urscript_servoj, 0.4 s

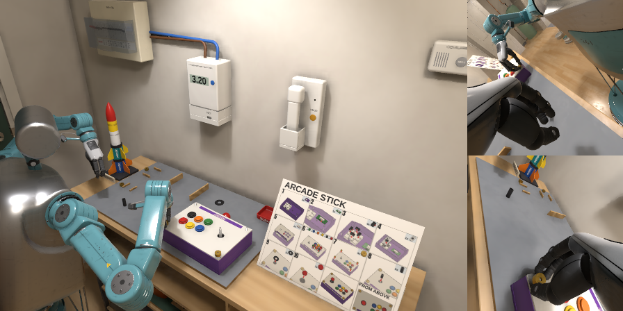R joints 147 108 -107 140 101 -76 -3, 369 -334 95, 0 0 -100, 78 63 0, 15, tips 14 30 125, 24 60 125, 6 61 125. L joints 115 46 -76 123 119 -68 -21, 386 76 143, 0 0 -100, 18 98 0, 15, tips 15 -32 124, 24 -62 125, 6 -61 125. Torso joints 152. Base. Camera -238 -1089 842, 71 53 -46, 59 -80 -1
servoj([2.5686, 1.8908, -1.8702, 2.4437, 1.7690, -1.3296, -0.0540]) # right
rq_move(215) # right
set_thumb([0.014, 0.030, 0.125]) # right
set_index([0.024, 0.060, 0.125]) # right
set_middle([0.006, 0.061, 0.125]) # right
servoj([2.0010, 0.7962, -1.3269, 2.1539, 2.0740, -1.1933, -0.3639]) # left
rq_move(216) # left
set_thumb([0.015, -0.032, 0.124]) # left
set_index([0.024, -0.062, 0.125]) # left
set_middle([0.006, -0.061, 0.125]) # left
set_torso([0.152])
set_base([0.000, 0.000, 0.0000])

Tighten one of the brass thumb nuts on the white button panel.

servoj([2.5176, 1.7190, -1.9349, 2.1949, 2.1297, -1.4045, -0.7855]) # right
rq_move(198) # right
set_thumb([0.015, 0.027, 0.125]) # right
set_index([0.024, 0.065, 0.125]) # right
set_middle([0.006, 0.065, 0.125]) # right
servoj([2.0008, 0.7965, -1.3277, 2.1539, 2.0735, -1.1925, -0.3648]) # left
set_index([0.024, -0.061, 0.126]) # left
set_base([0.000, 0.000, -0.0001])
